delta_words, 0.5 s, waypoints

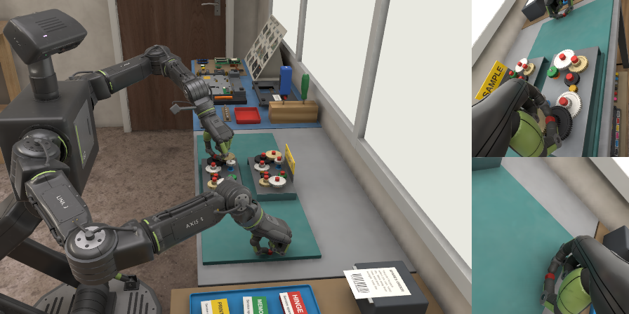R 97 705 770, -1 100 -1, 96 1 27, 2, tips 18 34 106, 19 57 108, 6 45 63, -10 43 56, -22 42 51. L -49 651 1142, 1 100 -1, -72 1 69, 2, tips 18 -34 106, 19 -56 107, 7 -45 63, -10 -44 55, -22 -42 50. Base. Camera 715, 1 49 87, 100 -2 0

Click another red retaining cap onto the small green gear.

R right 1 tipaway 0 close 2t501505498i500495497m500500500r500499500l500500500 L left 2 down 14 away 1 tipleft 1 close 2t502478487i504519487m500501500r500501500l500500500 B500500500
